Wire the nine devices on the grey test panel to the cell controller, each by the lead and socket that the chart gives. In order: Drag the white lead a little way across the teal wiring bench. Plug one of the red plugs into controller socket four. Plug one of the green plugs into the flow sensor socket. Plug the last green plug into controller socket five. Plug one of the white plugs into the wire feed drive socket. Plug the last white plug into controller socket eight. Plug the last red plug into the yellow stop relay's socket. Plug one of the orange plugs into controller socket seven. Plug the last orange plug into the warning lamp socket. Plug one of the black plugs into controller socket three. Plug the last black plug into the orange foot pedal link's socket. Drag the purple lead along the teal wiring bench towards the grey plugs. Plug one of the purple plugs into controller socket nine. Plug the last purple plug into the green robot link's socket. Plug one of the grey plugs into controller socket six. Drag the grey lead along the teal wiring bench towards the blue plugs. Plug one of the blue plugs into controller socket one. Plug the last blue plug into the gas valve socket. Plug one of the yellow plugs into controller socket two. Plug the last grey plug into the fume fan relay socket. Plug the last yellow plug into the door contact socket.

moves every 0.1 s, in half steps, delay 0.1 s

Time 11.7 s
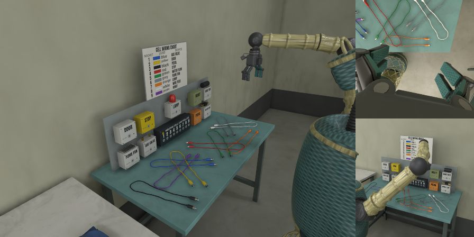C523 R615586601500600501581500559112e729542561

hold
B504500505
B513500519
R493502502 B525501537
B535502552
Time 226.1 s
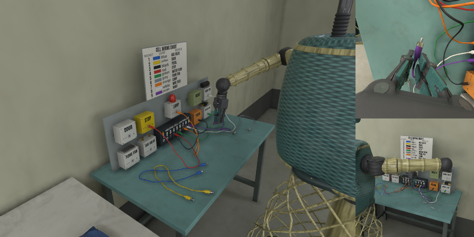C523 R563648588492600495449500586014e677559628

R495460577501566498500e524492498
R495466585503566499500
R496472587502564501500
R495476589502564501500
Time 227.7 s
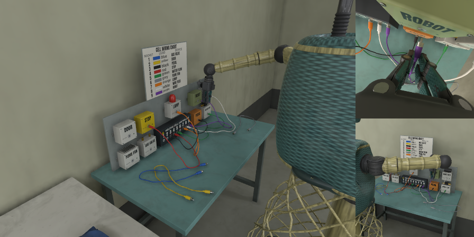C523 R549637650492599506561500579014e671555629

R501498498
R498500499
R491500501
R484502503
R484502505
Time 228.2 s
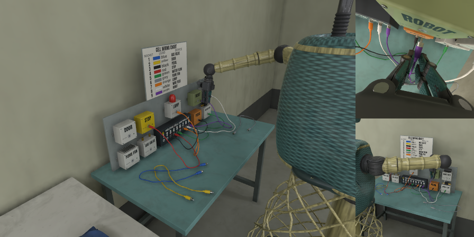C523 R548637650491599506561501580014e670555629

R483500507
R485498508502500501500
R487498508
R486498510
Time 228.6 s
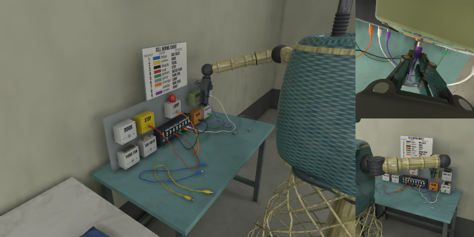C523 R545637652492599506561500580014e666555629

R486498510
R489498509
R490498505
R497498501
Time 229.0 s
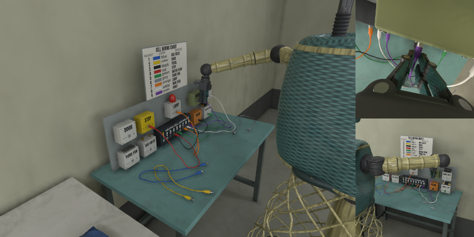C523 R544637653492600506560500580014e664555629

R503498499e508506501
R503498497
hold
hold
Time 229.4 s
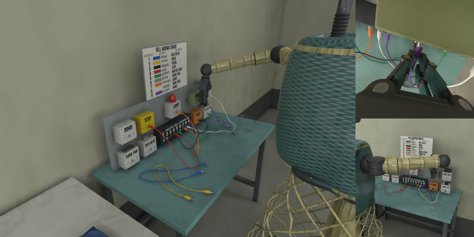C523 R544637653491599506561500580014e665556629

R501498496500500500510
R503498497500500500509
R503498499
hold
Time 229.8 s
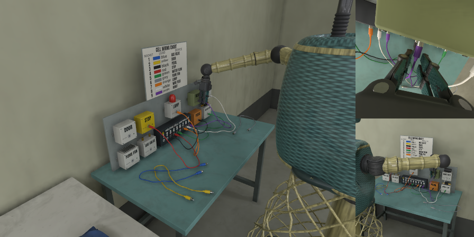C523 R544637653491599506561500580023e666555629

hold
hold
hold
hold
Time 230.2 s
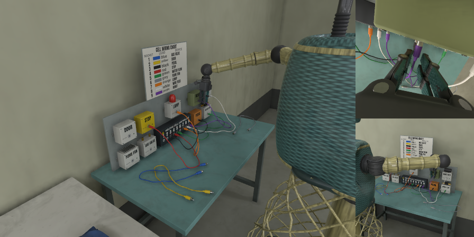C523 R544637653491599506561500580023e666555629

R501488498
R504476495
R512460489
R530454480501500498505
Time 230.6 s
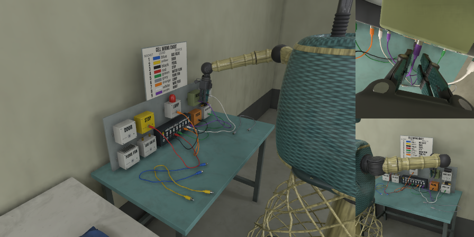C523 R545634652491599506561500580023e666554629

R562464466e566490497
R591486450500496500507e599506493
R603512444498480499500
R596532446498462499500
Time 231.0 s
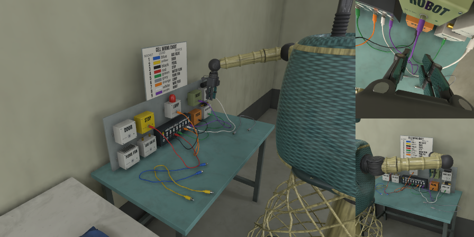C523 R562629643491599507556499583032e686553627

R571550458498446499500
R552560471498438499500
R541566478498434499500e534524494
R539566477498432499500e528526492
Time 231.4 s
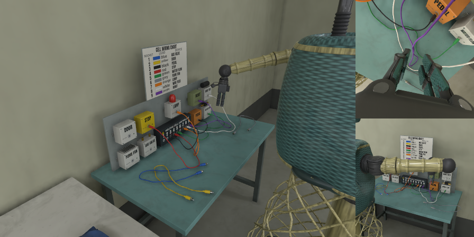C523 R574640637490599503521499598032e696555625

R537564477498432499500e521520494
R537562477500434500500e519518494
R540564475500434500500
R547566474500432500500
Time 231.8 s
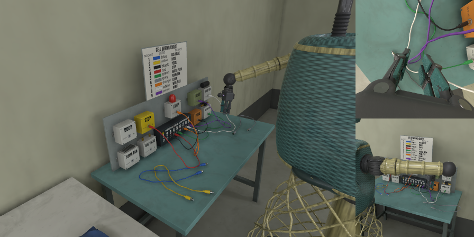C523 R582654632490600497471500596032e702560624

R552568471500434500500
R556566470500440500500
R553558469500450500500
R545548473500460500500
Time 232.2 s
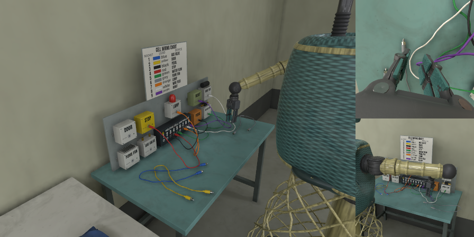C523 R594669626493600493431500572032e707562622

R534532482500472500500
R521520488500482500500
hold
R501502496
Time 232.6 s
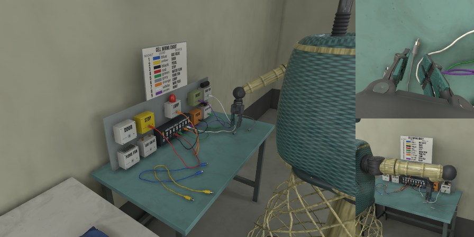C523 R600675623494600492418500558032e711563621

hold
hold
R501504498500502500500e507506498
R503510499500506500496
R504522499500512500500
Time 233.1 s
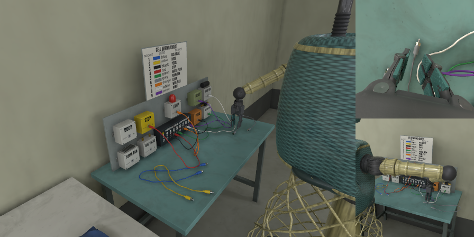C523 R601676623494600492419500559032e711564621

R505532497500516500494
R503538497500514500500
R501538498500510500500
R501530498
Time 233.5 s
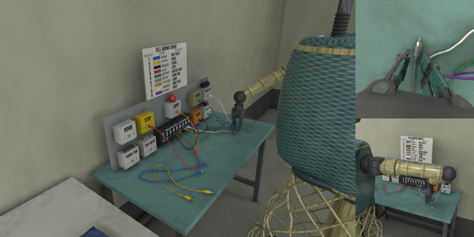C523 R601683622494600493425500566026e710566621

R503520499
R501508498
R501504498502500501474
R500504500500500500500
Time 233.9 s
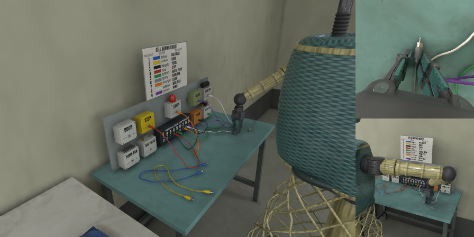C523 R601687622493600493426500567026e708567622

hold
hold
hold
R501504498
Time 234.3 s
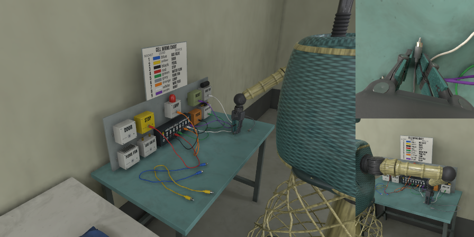C523 R601687623493600493426500567014e708567622

hold
hold
hold
hold
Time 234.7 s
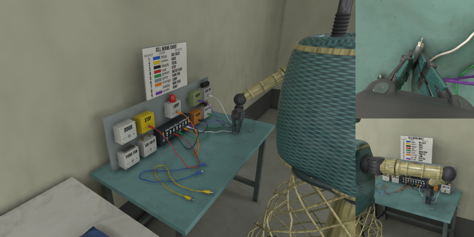C523 R601687623493600493426500567014e708567622

hold
hold
hold
R501502498
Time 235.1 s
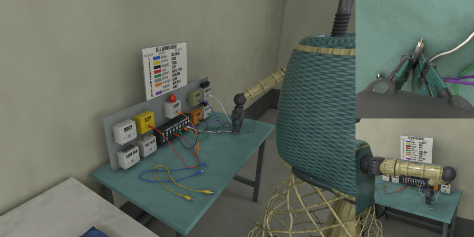C523 R601687622493600493426500567014e708567622

R501494498
R499480497
R494458498500502500500
R489438496499508497500e512492496
R472420490494524494500
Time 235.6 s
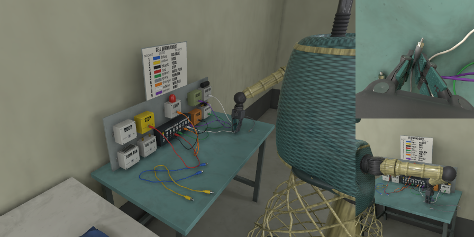C523 R601681622493600493427500568014e711565621

R453414484490540492500
R433416480489552490500
R425424477485558489500
R418440474482560492500
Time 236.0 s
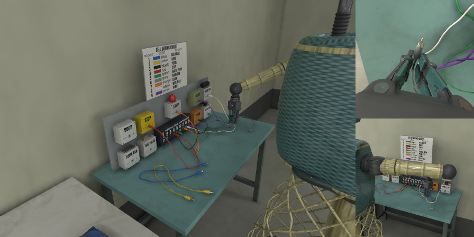C523 R592665619496599489447507585014e706562623

R412458473482560496500e440500516
R406482471482560496500e432510515
R401500469482560498500
R394512469482560502500
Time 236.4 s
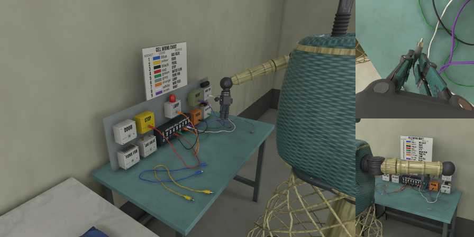C523 R574656614493597478490521597014e692562626

R393518468484562505500
R393522468485560506500e435522506
R392524470487556508500e432530502
R395532479489546509500e432528500
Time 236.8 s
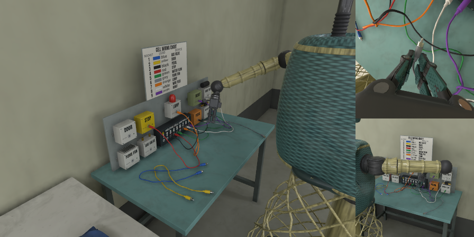C523 R550659607480594471532534588014e676565628

R401538488493534508500e425528498
R409542495496520505500e422530495
R418544500499510504500e427528492
R431542504e434528490
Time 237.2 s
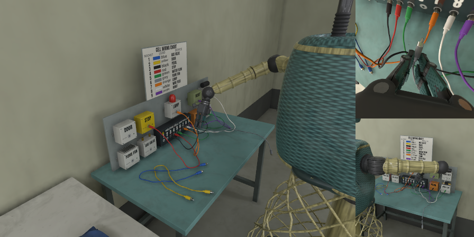C523 R529667604469591472552541575014e659571628

R441536506e444526490
R458526505
R476516502
R491506501
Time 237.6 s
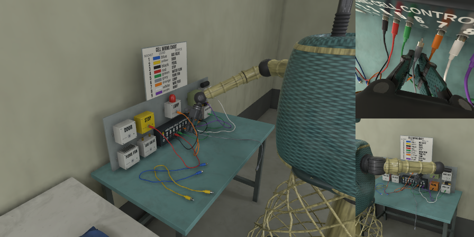C523 R516675604468590472553542574014e646576626

R496502499
R500500500
hold
hold
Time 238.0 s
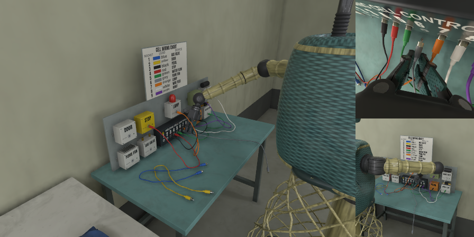C523 R515676604468590472553542574014e644577625

hold
hold
hold
hold
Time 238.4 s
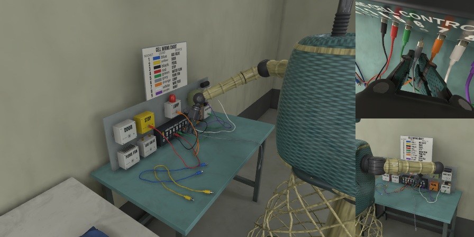C523 R515676604467590472553542574014e645577625

hold
hold
hold
hold
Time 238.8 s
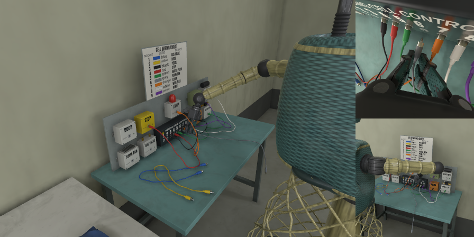C523 R515676604467590472553542574014e645577625

hold
hold
hold
hold
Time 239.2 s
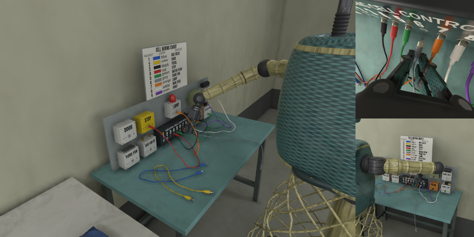C523 R515676604467590472553542574014e645577625

hold
hold
hold
hold
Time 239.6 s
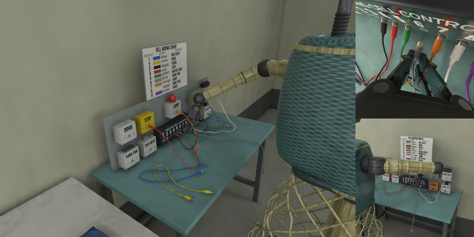C523 R515676604467590472553542574014e645577625

hold
R491500501502504501500
R484502503501506503500
R482502504501504503500
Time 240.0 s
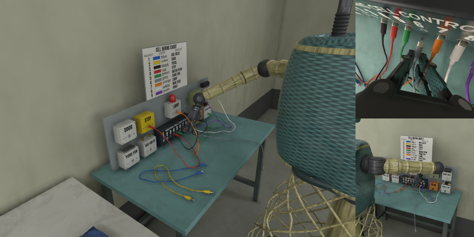C523 R514676605467590473554542573014e643577625

R483502507501502503500
R485500508
R487498508
R486498510
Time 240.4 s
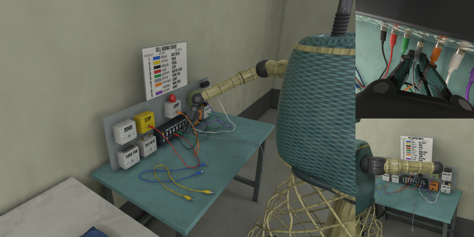C523 R511676606465590474554542573014e641577625

R486500510
R489500509
hold
R500500500
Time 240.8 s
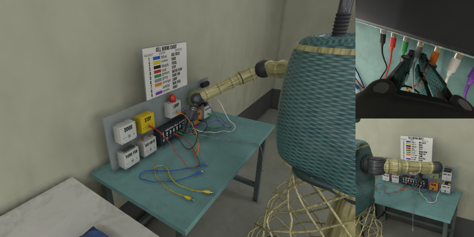C523 R509676607466590474554542573014e640577624

R503498497
Re508504501
R503498497
hold
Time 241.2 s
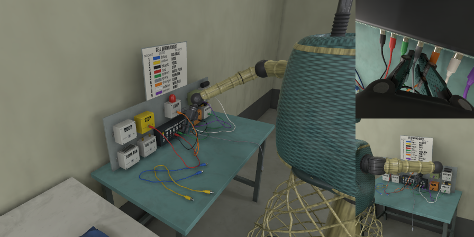C523 R509676607465590474555542573014e641577624

hold
hold
R503498497500500500510
R505498497500500500505
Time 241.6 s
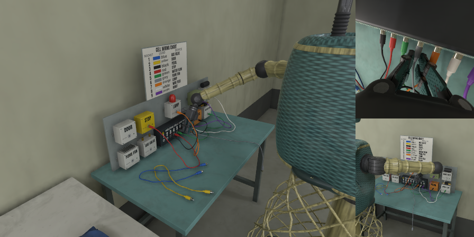C523 R509676607465590474554542573014e641578624

hold
R502500501
hold
hold
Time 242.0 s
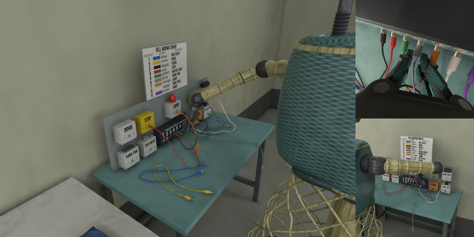C523 R510676607465590474554542573019e641578625

hold
hold
hold
hold
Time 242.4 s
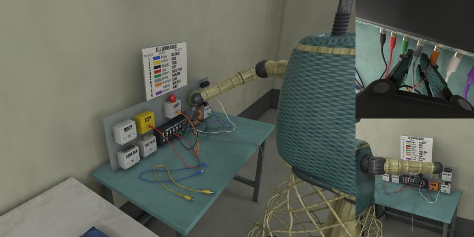C523 R510676607465590474554542573019e641578624

hold
hold
hold
hold
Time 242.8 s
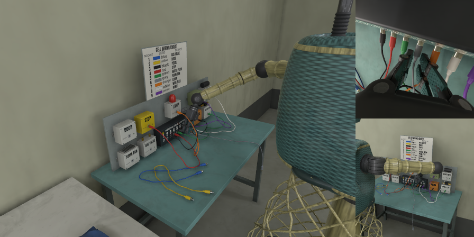C523 R510676607465590474554542573019e641578624

hold
hold
hold
hold
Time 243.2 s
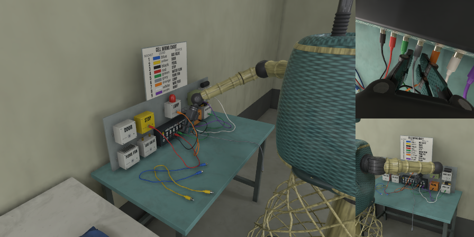C523 R510676607465590474554542573019e641578624

hold
hold
hold
hold
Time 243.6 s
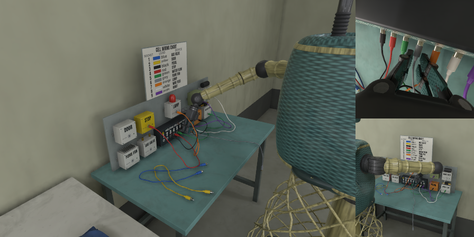C523 R510676607465590474554542573019e641578624

hold
hold
hold
hold
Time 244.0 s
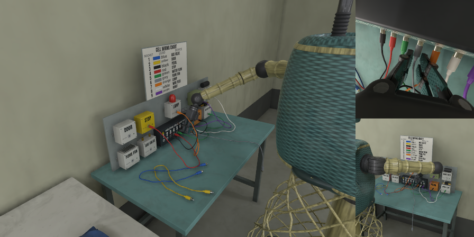C523 R510676607465590474554542573019e641578624

hold
hold
hold
hold
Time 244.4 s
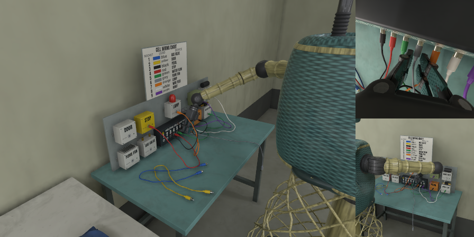C523 R510676607465590474554542573019e641578624

hold
hold
hold
hold
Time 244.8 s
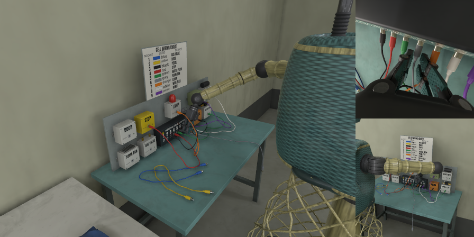C523 R510676607465590474554542573019e641578624

hold
hold
hold
hold
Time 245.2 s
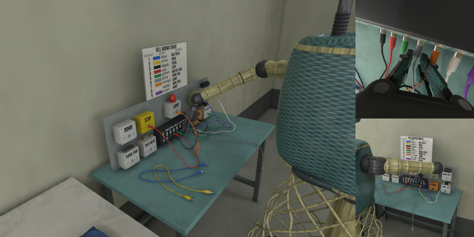C523 R510676607465590474554542573019e641578624

hold
hold
hold
hold
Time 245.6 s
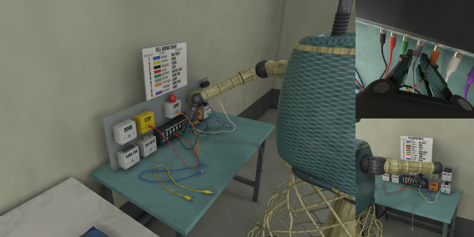C523 R510676607465590474554542573019e641578624

hold
R504490501
R509478505
R516458510
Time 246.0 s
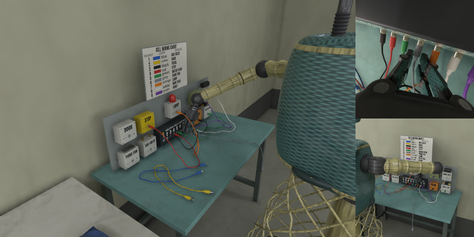C523 R510676607465590474554542573019e642577625

R528444511500500500506e539470511
R559444501e565470513
R591458486501500498509e590470514
R610472474501498498500e604478510
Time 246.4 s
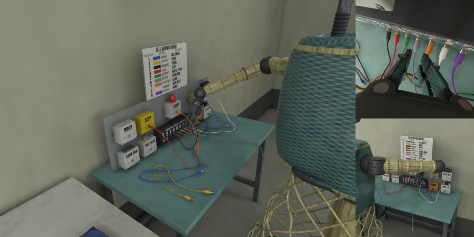C523 R517666609465590475555542573025e651571627

R620486464500496494503e604480505
R627494460500494487500e595482500
R628496459499492483500e583482496
R628498459501490477500e571482494
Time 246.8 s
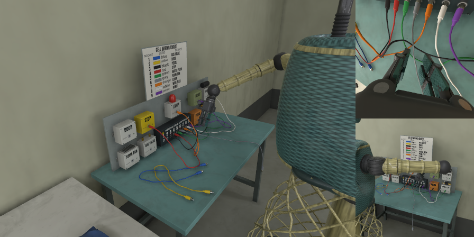C523 R546662602471592475555538575032e677565628

R627500456503486473500e563482494
R625500455505484472500e559486493
R627502456505484472500e560490491
R626500458505484472500e556492489
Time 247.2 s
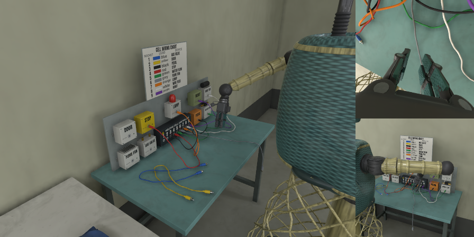C523 R573662593489597477553525581032e692562626

R626500458505484472500e554490489
R626506458507484473500e555496487
R624512457507484473500e549500487
R619526460506484475500e544506487
